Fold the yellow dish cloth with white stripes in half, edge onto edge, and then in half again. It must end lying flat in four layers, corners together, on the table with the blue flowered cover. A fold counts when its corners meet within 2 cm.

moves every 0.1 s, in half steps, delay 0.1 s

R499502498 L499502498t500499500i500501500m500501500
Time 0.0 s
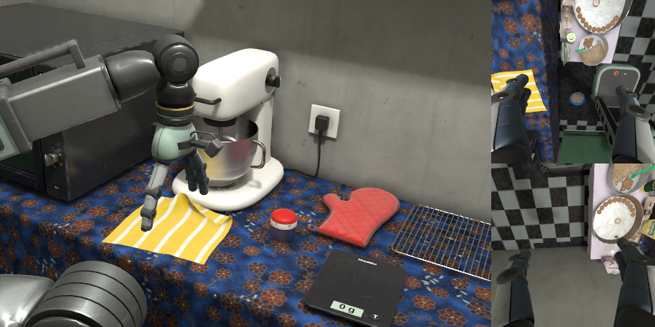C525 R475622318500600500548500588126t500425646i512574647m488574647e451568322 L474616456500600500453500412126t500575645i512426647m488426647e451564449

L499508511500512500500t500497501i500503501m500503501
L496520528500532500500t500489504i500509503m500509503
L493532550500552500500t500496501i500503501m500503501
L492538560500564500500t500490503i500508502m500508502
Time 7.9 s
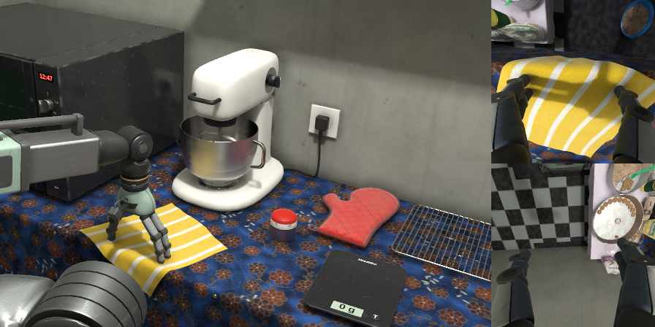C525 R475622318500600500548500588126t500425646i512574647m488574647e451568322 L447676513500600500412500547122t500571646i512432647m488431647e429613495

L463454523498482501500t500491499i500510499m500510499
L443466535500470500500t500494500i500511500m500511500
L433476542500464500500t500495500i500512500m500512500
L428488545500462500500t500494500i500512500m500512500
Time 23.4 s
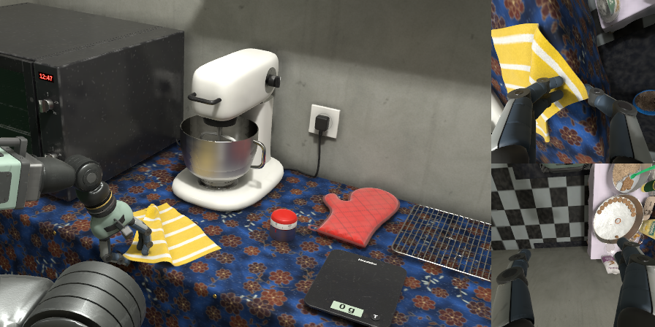C525 R475622318500600500548500588126t500425646i512574647m488574647e451568322 L446679508533591524427541445026t500520645i512478646m488478646e409619475

L502490501488500516500
L502488501485500521500t500496499i500502500m500502500
L505490503482500524500t500496499i500502500m500502500
L505492503480500526500
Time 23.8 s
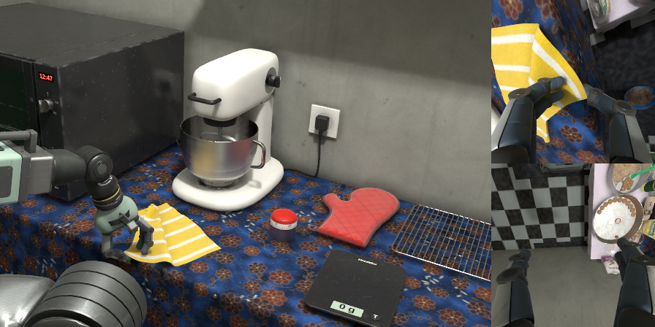C525 R475622318500600500548500588126t500425646i512574647m488574647e451568322 L446678508524595518424530443021t500518644i512480645m488480645e413616479

L505494503482500526500t500497500i500502500m500502500
L504496501484500523500t500497500i500503500m500503500
L502498501487500518500t500499502i500502501m500502501
L502500501488500516500t500499501i500502501m500502501
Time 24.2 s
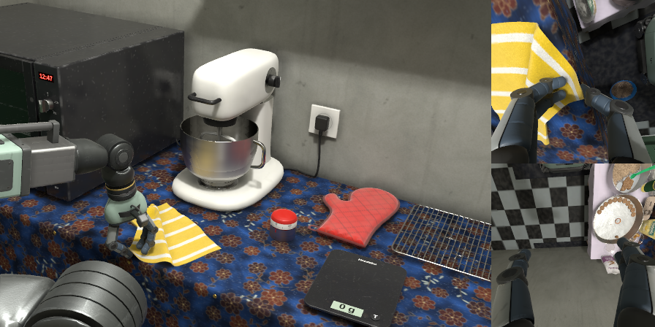C525 R475622318500600500548500588126t500425646i512574647m488574647e451568322 L447677508511599508421513441015t500514644i512482645m488482645e421613485

L502502501489500513500t500498501i500503501m500503501
L502500501491500511500t500496501i500504501m500504501
Li500504500m500504500
Lt500495500i500505500m500505500
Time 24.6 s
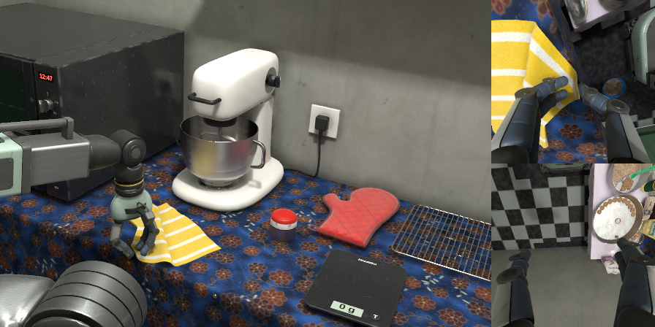C525 R475622318500600500548500588126t500425646i512574647m488574647e451568322 L447677508503600502420504440010t500512646i512485647m488485647e427613489

L499502498t500494500i500506500m500506500
Lt500499500i500505500
Li500505500m500505500
Lt500500499i500506500m500506500
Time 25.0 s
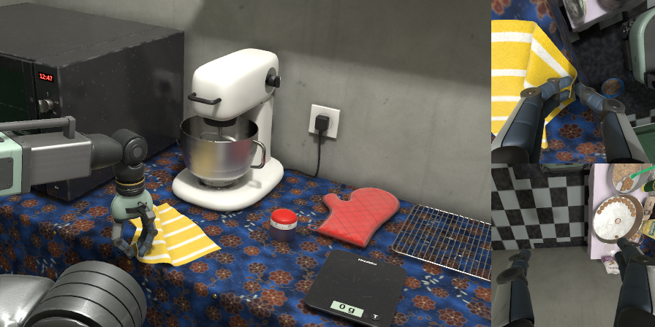C525 R475622318500600500548500588126t500425646i512574647m488574647e451568322 L447676508502600501420503440002t500510647i512491647m488491647e427613490

Li500506500m500506500
Li500506499m500506499
Lt500497499i500502499m500502499
Lt500493497i500504498m500504498
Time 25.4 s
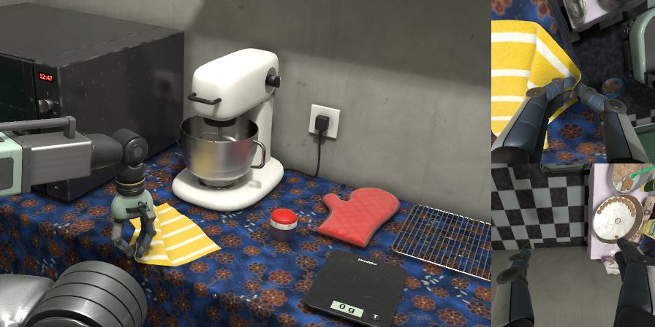C525 R475622318500600500548500588126t500425646i512574647m488574647e451568322 L447676508502600501420503440000t500510646i512496647m488496646e427613490

Lt500492497
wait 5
Li500504498m500504498
Lt500493497i500505498
Lt500494497i500504498
hold
Lt500494498
hold
hold
L504482501499508502500
L509460502499516504500
L523440506499526504500
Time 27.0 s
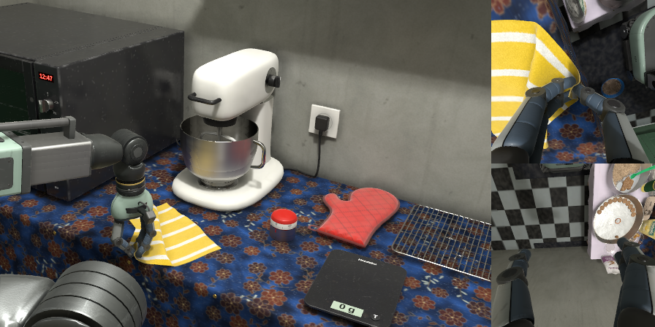C525 R475622318500600500548500588126t500425646i512574647m488574647e451568322 L447676508502600501420502441000t500508646i512496646m488496646e428613490

L533434507499530504500
L549436513499534502500
L564442519500536500500
L577456522500536500500
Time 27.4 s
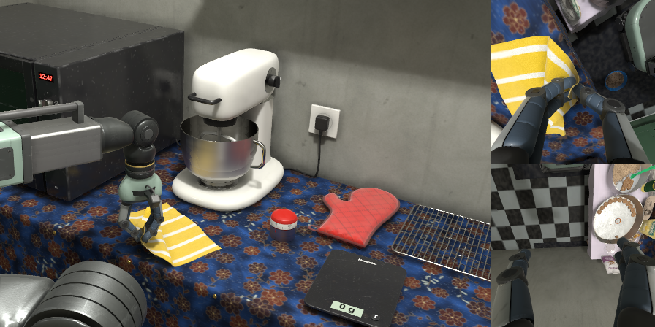C525 R475622318500600500548500588126t500425646i512574647m488574647e451568322 L452666510500600500411500454000t500508646i512496646m488496646e433604492

L586470525500536500500
L591484526500534500500
L591496528500534500500
L588508525500532500500
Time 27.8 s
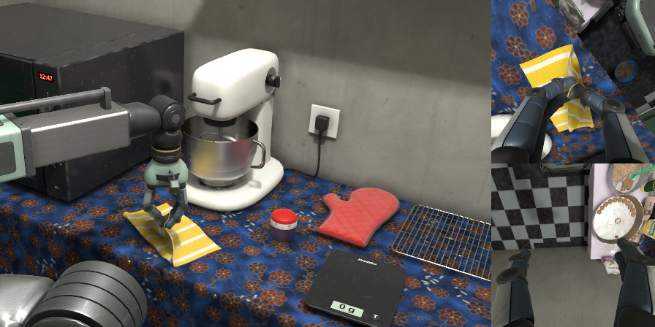C525 R475622318500600500548500588126t500425646i512574647m488574647e451568322 L465659514500600500404500473000t500508646i512496646m488496646e446599497

L577520524500530500500
L552518514502520499500
L527512507
L506504500501504498500
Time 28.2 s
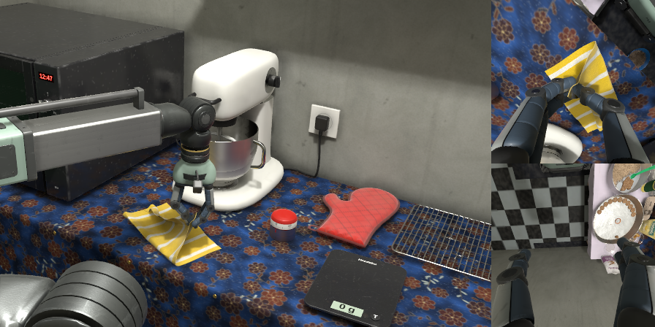C525 R475622318500600500548500588126t500425646i512574647m488574647e451568322 L479661518499600500400499490000t500508646i512496646m488496646e459601502

hold
hold
L499500498500500500500
hold
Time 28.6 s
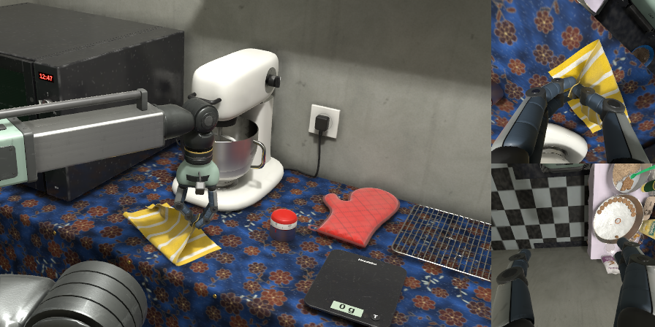C525 R475622318500600500548500588126t500425646i512574647m488574647e451568322 L480662518500600501400500492000t500508646i512496646m488496646e460601502

hold
hold
hold
hold
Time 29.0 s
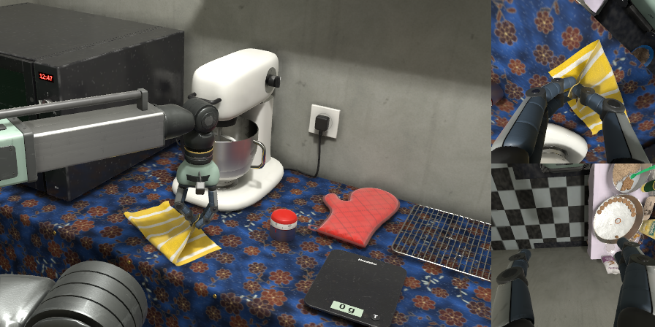C525 R475622318500600500548500588126t500425646i512574647m488574647e451568322 L480662518500600500400500492000t500508646i512496646m488496646e460601502

hold
hold
L502504501
L515514508500508500500
L529526515500516500500
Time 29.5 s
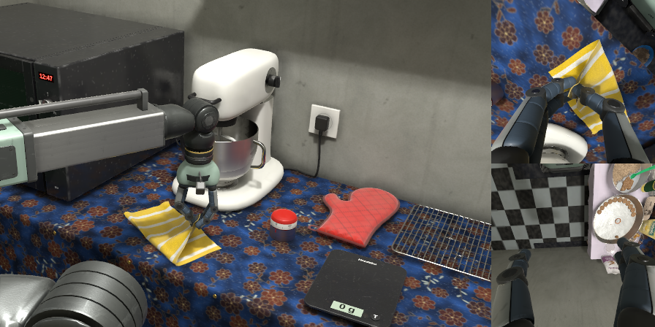C525 R475622318500600500548500588126t500425646i512574647m488574647e451568322 L480662518500600500400500492000t500508646i512496646m488496646e460601502

L538542518498524501500
L540554516500528500500
L530558512500530500500
L521554507500528500500
